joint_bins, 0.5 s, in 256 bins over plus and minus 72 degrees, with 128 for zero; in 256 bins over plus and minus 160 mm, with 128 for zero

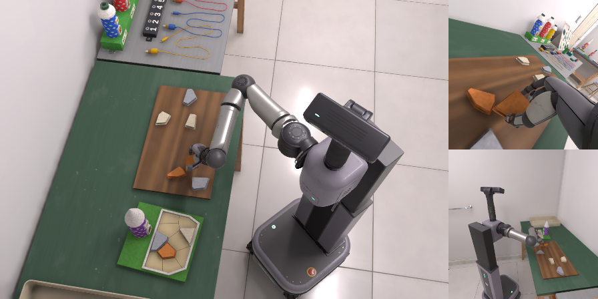R joints 95 96 74 134 -133 -106 153, 344 -402 992, 32 -13 -94, -36 -93 0, 31, tips 13 9 105, 12 68 105, 5 38 53, -8 35 48. Torso joints 831. Base. Camera 700 300 2614, -26 -37 -89, -80 60 -1

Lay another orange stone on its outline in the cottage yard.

130 99 127 111 126 146 110 51 128 128 128 128 128 128 128 128 128 128 128 128 127 128 128 128
